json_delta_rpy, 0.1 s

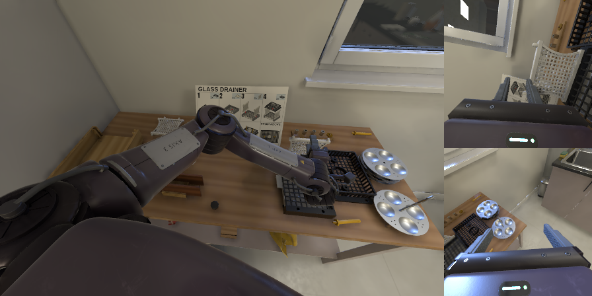R 411 -499 357, 69 -34 -64, -43 -90 1, 110. L 625 -81 209, 98 21 -6, -4 -11 -99, 34. Base. Head 27 50. Camera 123 30 666, 57 29 -77, 45 -89 0

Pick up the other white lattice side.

{"left": {"position": {"x": -1.0, "y": 21.2, "z": 9.0}, "rotation": {"roll": -2.8, "pitch": 1.0, "yaw": 2.6}}}
